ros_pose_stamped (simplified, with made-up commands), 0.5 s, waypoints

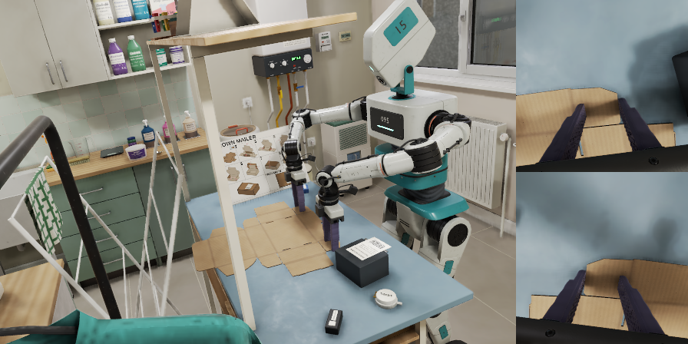R 474 -159 15, 2 8 -100, 10 99 8, 53. L 502 163 15, 0 -7 -100, 10 99 -7, 53. Base. Camera 1037 1250 773, -26 -90 -36, -93 33 -15
right_pose: {position: {x: 0.4736, y: -0.1587, z: 0.0151}, orientation: {x: 0.048, y: 0.998, z: 0.039, w: 0.009}}
right_gripper: {position: 0.0527}
left_pose: {position: {x: 0.5016, y: 0.1632, z: 0.0147}, orientation: {x: 0.048, y: 0.998, z: -0.034, w: 0.003}}
left_gripper: {position: 0.0533}
base: {forward: 0.0000, left: 0.0000, turn_left: 0.000}

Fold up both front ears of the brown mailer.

right_pose: {position: {x: 0.4246, y: -0.1885, z: 0.0131}, orientation: {x: 0.029, y: 0.999, z: 0.044, w: 0.003}}
right_gripper: {position: 0.0519}
left_pose: {position: {x: 0.4389, y: 0.1282, z: 0.0150}, orientation: {x: 0.025, y: 0.999, z: -0.045, w: -0.002}}
left_gripper: {position: 0.0516}
